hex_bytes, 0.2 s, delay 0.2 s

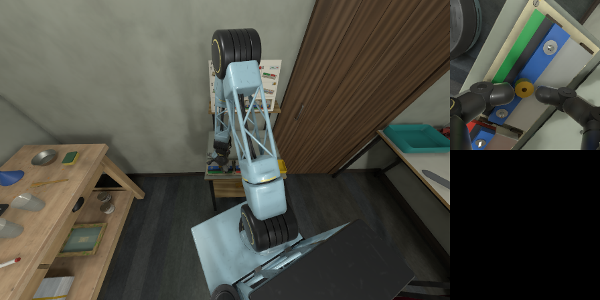R -33 890 570, -6 99 9, -53 -11 84, 24, tips 0 -25 158, 30 124 157, 0 22 160, -30 124 157. Camera 936, 0 78 63, 100 0 0

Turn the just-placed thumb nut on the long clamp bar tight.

8028028007FB89E363D71800800800800800800800800800800800800
